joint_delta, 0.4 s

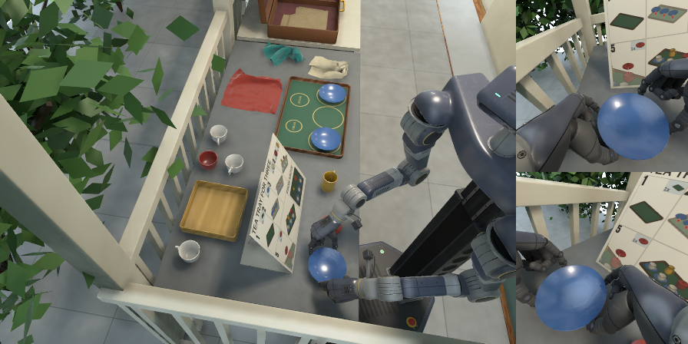R joints -8 -13 -11 109 6 -54 25, 392 -31 35, 0 42 -91, 100 -1 0, 48, tips 14 4 125, 15 89 125, 6 44 72, -10 40 64, -21 39 58. L joints -3 -15 -3 110 19 -56 10, 393 83 34, -1 -43 -90, -100 0 1, 51, tips 15 -1 124, 15 -90 125, 6 -44 74, -10 -40 66, -22 -39 59. Torso joints 632. Base. Camera 719 426 1270, -11 -56 -82, -98 19 0

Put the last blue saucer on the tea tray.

R500501499503498496503498t501501500i500499500m500500500r500500500l500500500 L500501499503498497504494t500497500i500504500m500500498r500500498l501500498 B500500500
